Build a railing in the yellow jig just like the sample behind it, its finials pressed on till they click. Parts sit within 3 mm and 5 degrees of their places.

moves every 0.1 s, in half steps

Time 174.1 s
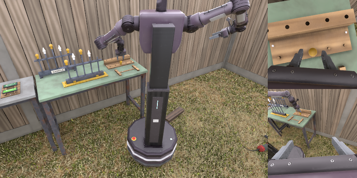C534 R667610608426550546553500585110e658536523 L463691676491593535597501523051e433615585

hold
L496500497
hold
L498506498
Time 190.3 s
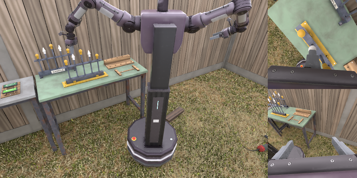C534 R668610608426549546553500585110e657536522 L367638590486599504522499598000e429531549

L502478500
L496464497
L479482480500496500500
L453516462500492502500
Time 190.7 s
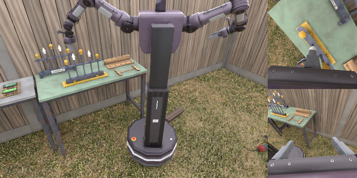C534 R666609608427550546553500585110e658536523 L365634589489599502521500598000e430529549

L445548463500492500500
L446564471500492500500
L458558481500494500500
L474538488500496500500
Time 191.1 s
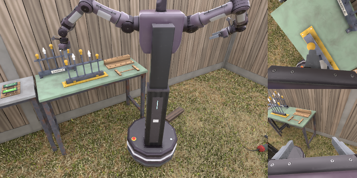C534 R666609608426550546553500585110e658536523 L354646583489599502516500599000e424539552

L491524493
L503518496
L502522498502500502500
L502532498
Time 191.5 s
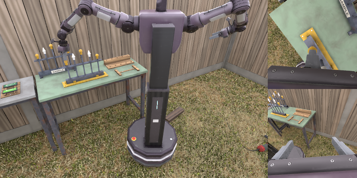C534 R667610608426549546553500585110e658536523 L352650582488599502514500599000e422542553

L504544499
L502554498
L502556500
hold
